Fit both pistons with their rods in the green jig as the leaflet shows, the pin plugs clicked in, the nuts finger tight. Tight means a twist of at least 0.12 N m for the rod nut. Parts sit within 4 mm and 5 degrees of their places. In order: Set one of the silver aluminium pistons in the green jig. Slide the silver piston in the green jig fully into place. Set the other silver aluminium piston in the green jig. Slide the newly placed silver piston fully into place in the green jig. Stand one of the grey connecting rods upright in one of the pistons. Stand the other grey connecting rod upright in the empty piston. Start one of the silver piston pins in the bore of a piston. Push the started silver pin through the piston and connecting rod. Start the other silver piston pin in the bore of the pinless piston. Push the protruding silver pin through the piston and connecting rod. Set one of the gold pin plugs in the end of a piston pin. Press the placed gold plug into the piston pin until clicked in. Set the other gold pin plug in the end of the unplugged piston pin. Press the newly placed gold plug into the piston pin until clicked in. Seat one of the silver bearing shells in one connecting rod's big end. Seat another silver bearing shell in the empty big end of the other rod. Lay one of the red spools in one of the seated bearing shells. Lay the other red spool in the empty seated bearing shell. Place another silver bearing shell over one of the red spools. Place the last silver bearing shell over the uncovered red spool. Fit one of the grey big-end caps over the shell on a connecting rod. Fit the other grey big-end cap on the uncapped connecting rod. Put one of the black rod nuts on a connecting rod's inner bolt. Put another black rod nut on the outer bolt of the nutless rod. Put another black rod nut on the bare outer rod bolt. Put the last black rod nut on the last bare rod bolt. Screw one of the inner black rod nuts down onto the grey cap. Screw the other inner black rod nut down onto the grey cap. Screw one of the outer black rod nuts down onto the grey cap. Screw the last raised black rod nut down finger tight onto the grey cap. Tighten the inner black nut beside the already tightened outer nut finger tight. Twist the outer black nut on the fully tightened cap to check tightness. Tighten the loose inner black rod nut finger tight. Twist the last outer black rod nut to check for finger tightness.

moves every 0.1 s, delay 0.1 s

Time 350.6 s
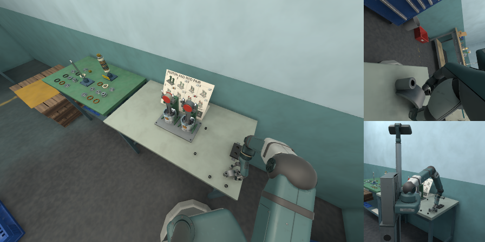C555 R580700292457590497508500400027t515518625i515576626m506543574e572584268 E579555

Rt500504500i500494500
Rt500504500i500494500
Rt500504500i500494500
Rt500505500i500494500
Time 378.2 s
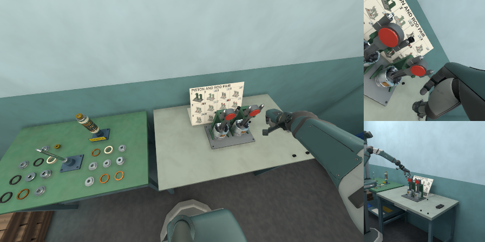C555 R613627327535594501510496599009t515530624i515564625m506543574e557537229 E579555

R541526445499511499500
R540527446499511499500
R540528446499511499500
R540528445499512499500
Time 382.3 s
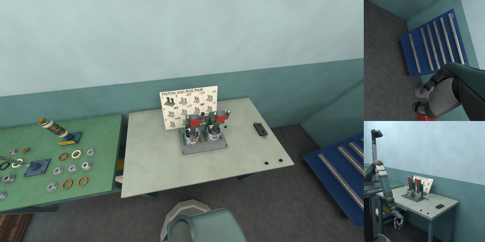C555 R699692203521591465585500553009t515530624i515564625m506543574e615572200 E579555

B529500502
B516500501
B506500502
B500500510
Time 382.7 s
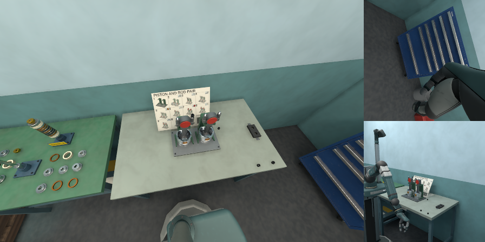C555 R699692203521591465585501553009t515530624i515564625m506543574e612572200 E579555

B499500523
R500500501 B500500537
R500500502 B500500549
B500500559
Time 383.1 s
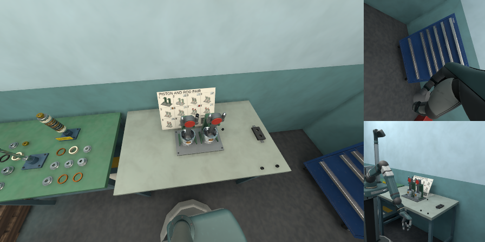C555 R699692203521591465585500553009t515530624i515564625m506543574e612572202 E579555

B500500568
B500500575
R500500501 B500500580
B500500582
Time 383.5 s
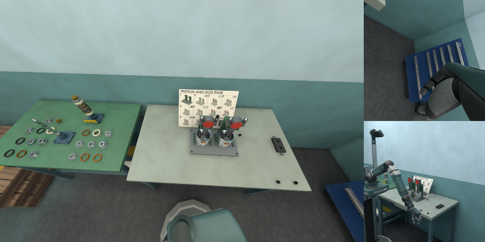C555 R699692204521591465585500553009t515530624i515564625m506543574e612572203 E579555

B500500581
B500500578
B500500573
R500500500 B500500565
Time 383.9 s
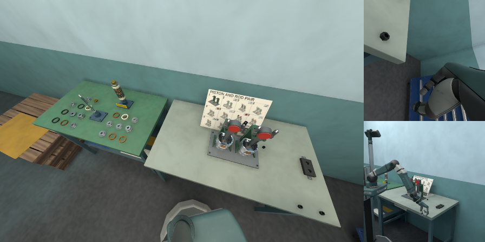C555 R699692204521591465585500553009t515530624i515564625m506543574e612572202 E579555

B500500556
R500500499 B500500545
B500500533
R500500499 B500500519
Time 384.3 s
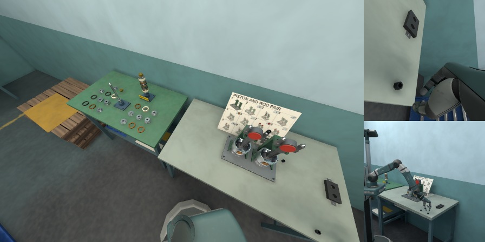C555 R699692203521591465585500553009t515530624i515564625m506543574e613572201 E579555

hold
R500500499
hold
R500500500
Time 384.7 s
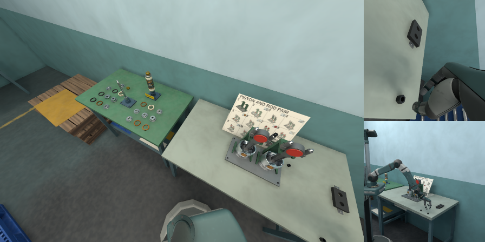C555 R699692203521591465585500553009t515530624i515564625m506543574e613572200 E579555

hold
hold
R501500499t500493500i500506500
R501500498
hold
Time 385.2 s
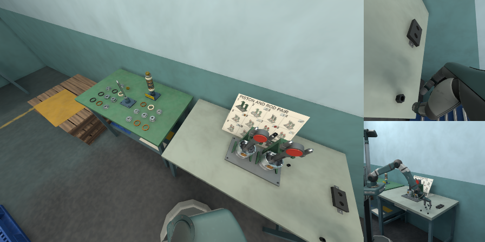C555 R700692203521591465585500553015t515525624i515568625m506543574e613572200 E579555

R500501499t500498500
hold
hold
R499507500
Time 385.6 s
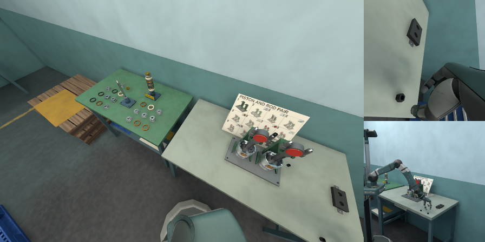C555 R700692203521591465585500553019t515523624i515570625m506543574e613572200 E579555

R499516500
R499524500
R499527500
R499524500
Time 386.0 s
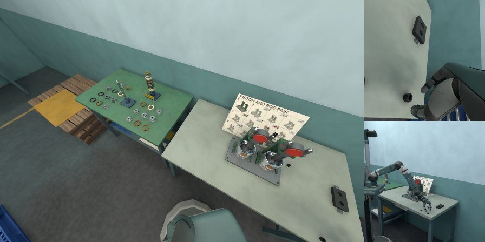C555 R699701203521591465585500553019t515523624i515570625m506543574e616578200 E579555

R499519500
R500511501
hold
hold
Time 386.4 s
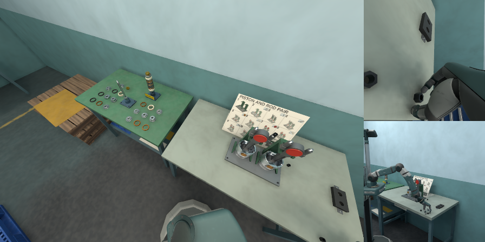C555 R699705203522591465585500553019t515523624i515569625m506543574e618582200 E579555

Rt500506500i500495500
hold
hold
R499502499t501505500i501494500
Rt501505500i501494500
